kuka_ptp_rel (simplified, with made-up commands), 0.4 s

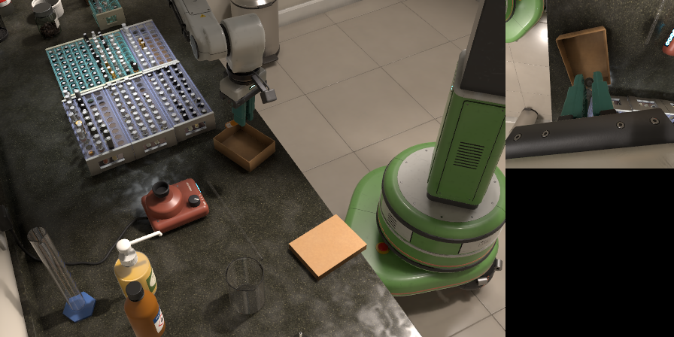R joints -25 78 -97 104 -106 90 -26, 431 412 122, 8 -3 -100, 41 91 1, 13. Torso joints 558. Camera 61 1265 984, 26 -62 -74, -94 -33 -5

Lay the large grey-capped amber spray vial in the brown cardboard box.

PTP_REL {A1 -0.65, A2 -3.52, A3 -4.09, A4 -2.17, A5 -4.23, A6 -3.53, A7 -0.12}
GRIP(12.4)
